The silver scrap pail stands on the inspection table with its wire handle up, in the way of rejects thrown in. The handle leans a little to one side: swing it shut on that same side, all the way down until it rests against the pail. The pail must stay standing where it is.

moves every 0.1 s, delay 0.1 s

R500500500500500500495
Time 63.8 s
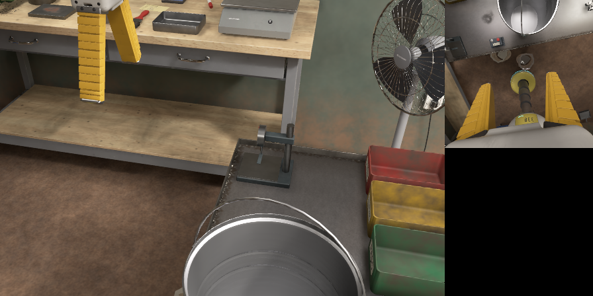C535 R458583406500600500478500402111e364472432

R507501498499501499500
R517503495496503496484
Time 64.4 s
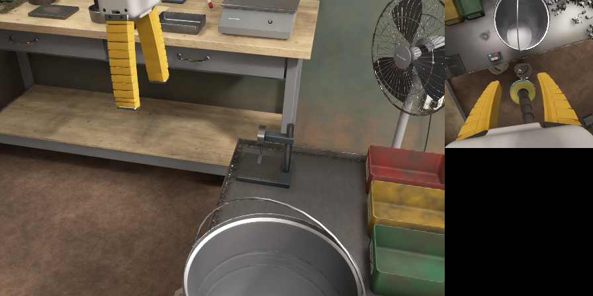C535 R472586401509599489469492405080e371474431

R555515480488509488500
R554518479488509488500
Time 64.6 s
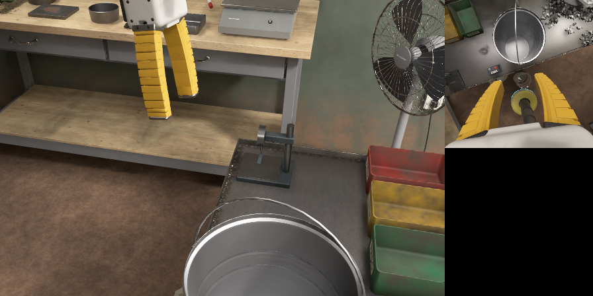C535 R484589397516597480462488408070e378476430

R549521480490508490500
R539521483492505492500
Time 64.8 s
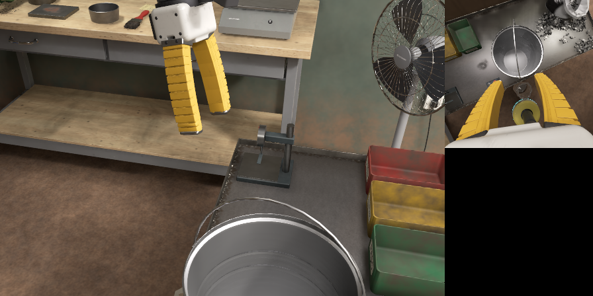C535 R495594392521593471455483412070e386481429

R528519486494503494500
R518517489496502496500
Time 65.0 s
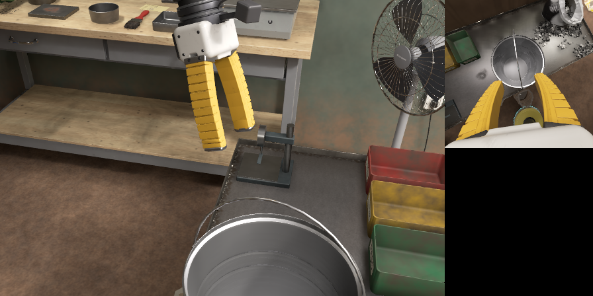C535 R503598389524591466451481415070e394485428

R510513493
R504508495499501499500
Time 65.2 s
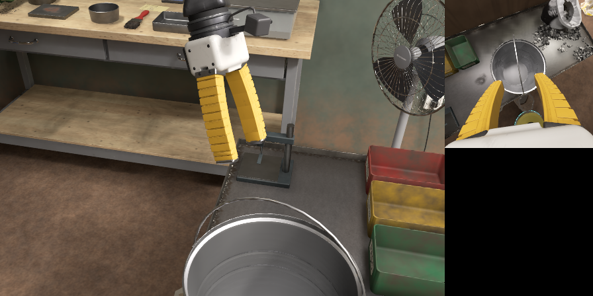C535 R506602387526589464450480416070e398489427

R501504497
R500501500500500499500
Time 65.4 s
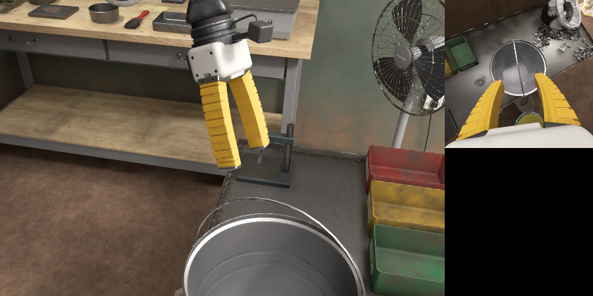C535 R507603386526589463449480416070e400490427

hold
R500500500
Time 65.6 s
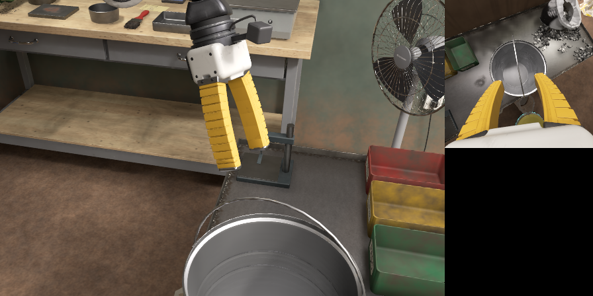C535 R507603386527589463449480416070e400490427

R500500500500500500466
R502506497
R505515494
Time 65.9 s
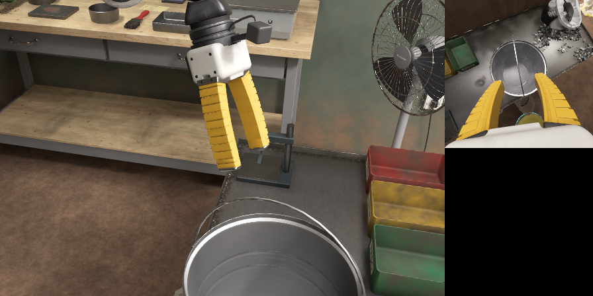C535 R507603386527589463449480416070e400490427

R507523491
R509527489
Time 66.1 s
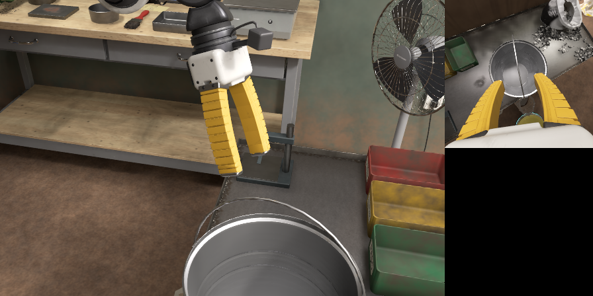C535 R508606385527589463449480416061e402492426

R508526489
R506522491
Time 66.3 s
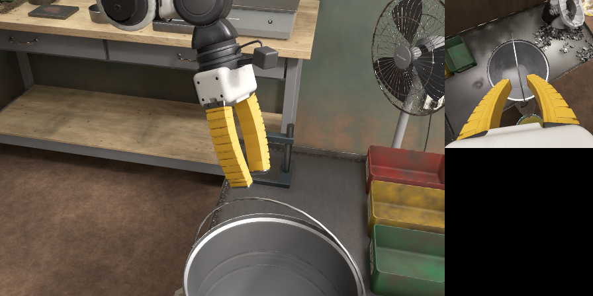C535 R510612382527589463449480416037e405496424

R504515494
R502509496
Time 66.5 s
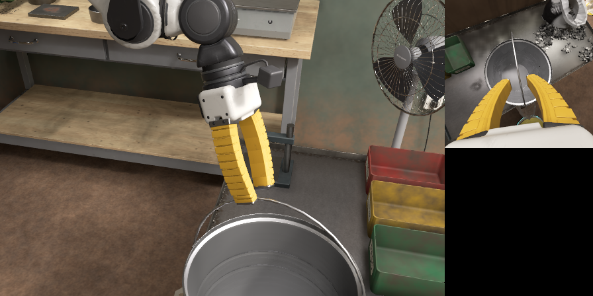C535 R511617380527589463449480416037e409499423

R501504498
hold
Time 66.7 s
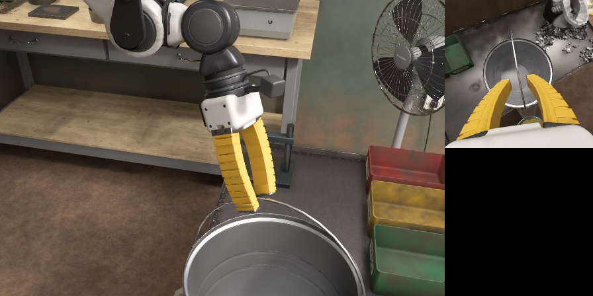C535 R512619379527589463449480416037e410501422

R500500500500500500472
R500500500
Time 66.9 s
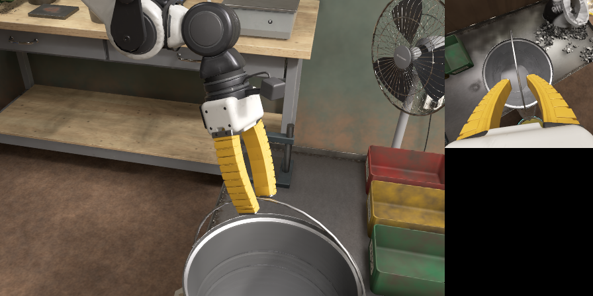C535 R512620379527589463449480416037e410501422

hold
hold
hold
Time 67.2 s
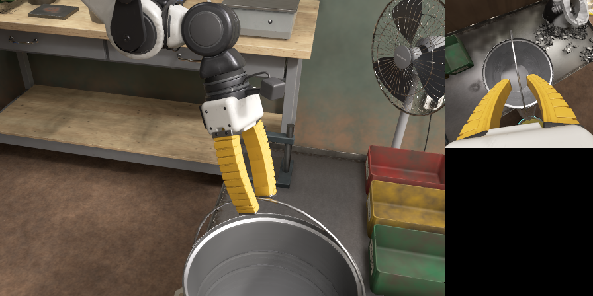C535 R512620379527589463449480416036e410501422

hold
hold
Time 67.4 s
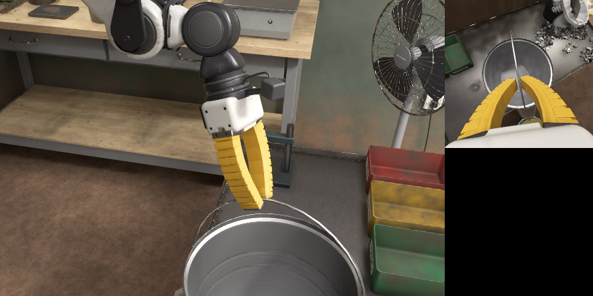C535 R512620379527589463449480416009e410501422

hold
R502501504498499501500
R505503508495499503500
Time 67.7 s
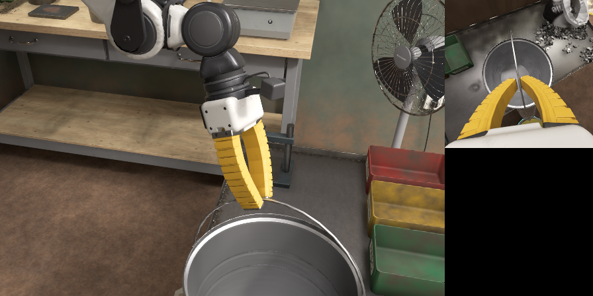C535 R512620379527589463449480416009e410501422

R508506513492498505500
R511508517490497506500
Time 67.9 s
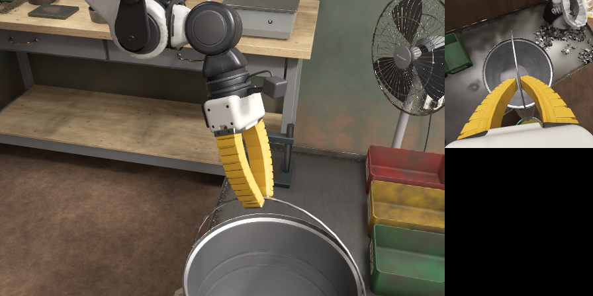C535 R513620381525588460450477416009e411502424

R512510519488497506500
R512512520487497506500
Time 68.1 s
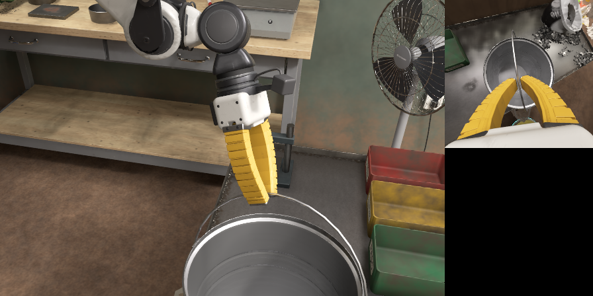C535 R515622384522586455453469417009e414505427

R512515519487497507500
R511517518487496508500
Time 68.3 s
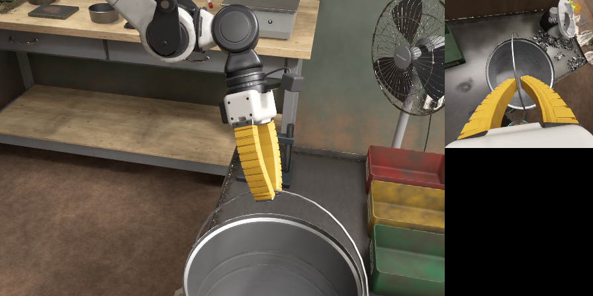C535 R518624388520582447457459420009e418510431

R510519516487496507500
R509520515487496507500
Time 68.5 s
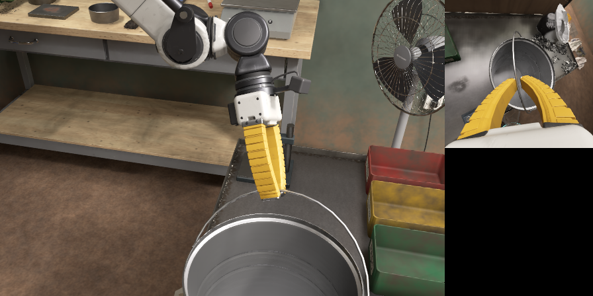C535 R520628392517578440462449423009e423517435

R508519512489497507500
R507517509490497506500
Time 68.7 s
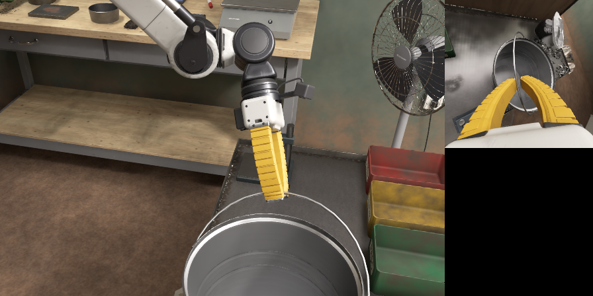C535 R522632396515573433467440427009e426524438

R504513506492498504500
R502509504495499503540
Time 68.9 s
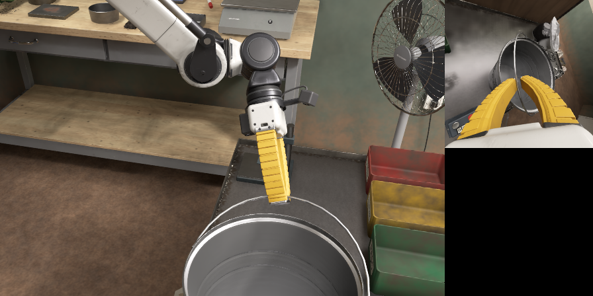C535 R524636398513568428472433431009e429531441

R501505502498499501540
R501502501499499500540
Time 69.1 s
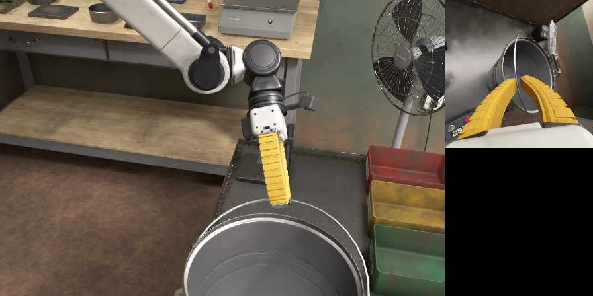C535 R524638399512565425474429434009e430535443

R500500500500500500540
R500500500500500500540
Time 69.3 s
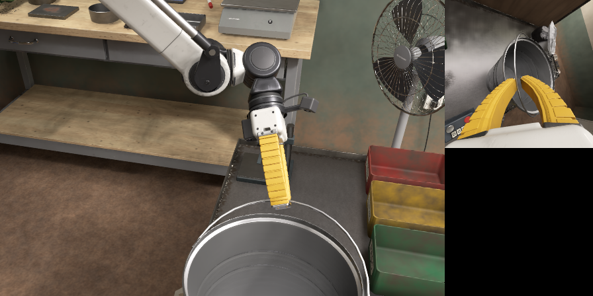C535 R524639399513565425474429434017e430535443

R500500500500500500519
hold
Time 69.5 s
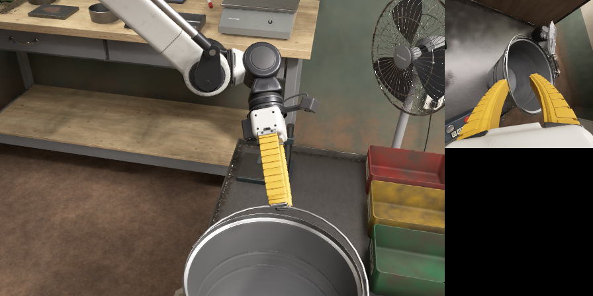C535 R524639399512565425474429434049e430535443

hold
hold
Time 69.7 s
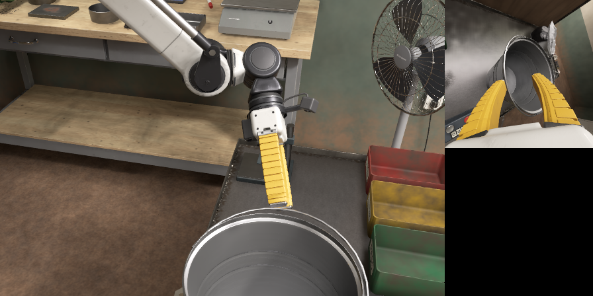C535 R524639399512565425474429435060e430535443

hold
R501506500500498502500
R502513500501496505500
